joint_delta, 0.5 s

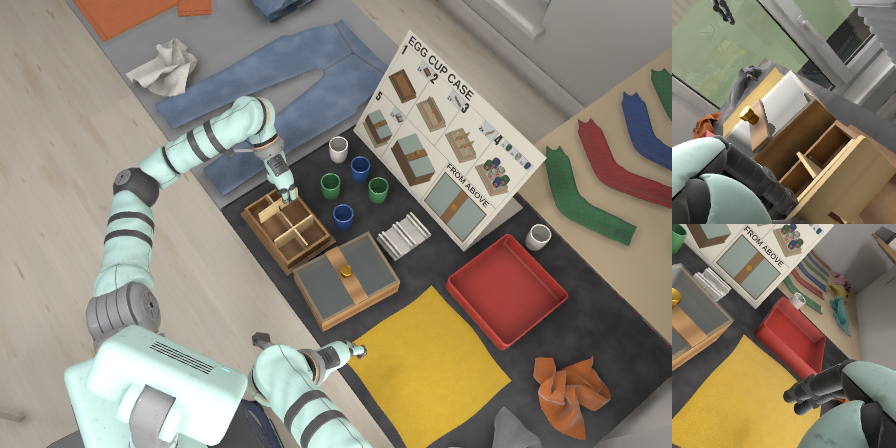R joints 150 44 -96 129 -118 89 -90, 405 9 198, 0 0 -100, 100 0 0, 81, tips 13 -10 103, 18 89 104, 3 90 105. L joints 34 75 4 88 153 -115 -28, 488 405 99, 0 -9 -100, -15 98 -9, 0, tips 14 -34 104, 17 -45 105, 5 -45 105. Torso joints 119. Base. Camera 312 -190 1228, 20 39 -90, 89 -46 0

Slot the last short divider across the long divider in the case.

L509494489476527478480500t504475488i499518491m499510494
